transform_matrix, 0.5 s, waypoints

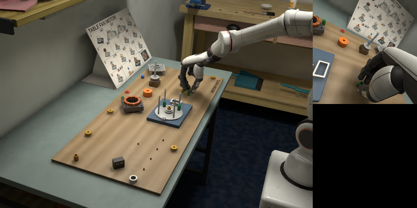R 581 -246 50, 4 -2 -100, 94 -35 5, 11, tips 21 51 177, 34 84 178, 9 82 178, -14 57 94, -31 55 84. Base. Camera 213 1103 766, 31 -81 -50, -92 -38 4
matrix: 0.346 0.937 0.045 0.581 0.938 -0.346 -0.019 -0.246 -0.003 0.048 -0.999 0.050; gripper: 0.011; thumb: 0.021 0.051 0.177; index: 0.034 0.084 0.178; middle: 0.009 0.082 0.178; ring: -0.014 0.057 0.094; little: -0.031 0.055 0.084
base: 0.000 0.000 0.000

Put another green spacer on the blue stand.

matrix: 0.347 0.937 0.047 0.580 0.938 -0.347 -0.020 -0.246 -0.003 0.051 -0.999 0.042; gripper: 0.000; thumb: 0.021 0.058 0.176; index: 0.033 0.080 0.178; middle: 0.009 0.078 0.178; little: -0.030 0.056 0.084
